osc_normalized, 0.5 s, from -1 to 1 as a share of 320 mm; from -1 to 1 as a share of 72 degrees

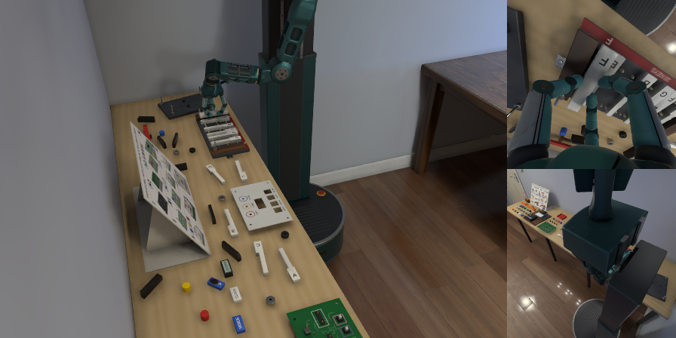R -73 -359 58, -6 0 -100, 100 -2 -6, 26, tips 0 -24 152, 17 10 151, -18 10 151. Base. Camera 1615 -692 954, -78 23 -58, 31 95 -3

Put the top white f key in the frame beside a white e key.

[-0.006, -0.002, -0.009, 0.006, -0.014, 0.000, 0.85, 0.000, 0.000, 0.000, 0.000, 0.000, 0.000, 0.000, 0.000, 0.000, 0.000, 0.000, 0.000]
